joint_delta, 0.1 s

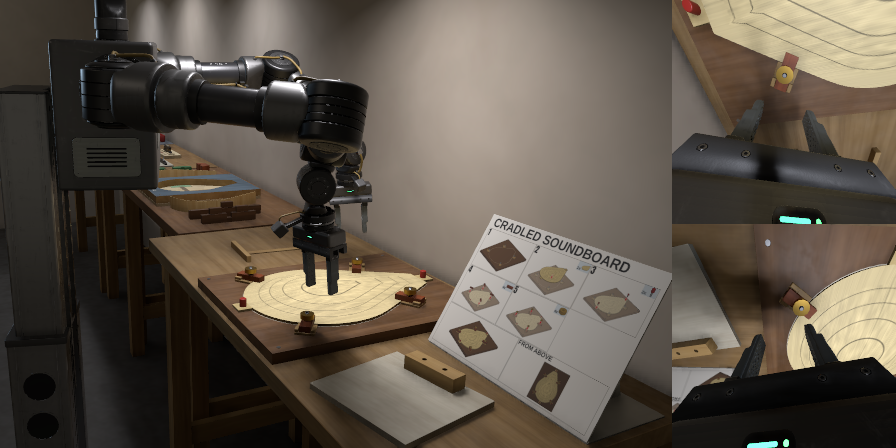R joints 89 32 -110 119 -71 -15 145, 446 -210 131, 9 2 -100, -49 87 -3, 56. L joints 95 17 -122 77 -57 7 -127, 616 196 132, 9 -2 -100, -98 15 -9, 56. Torso joints 920. Base. Camera 164 -1447 593, 23 94 -26, 97 -23 4

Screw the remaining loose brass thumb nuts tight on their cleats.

R518542502506511480376500 L513574521585506434583500 B500500500
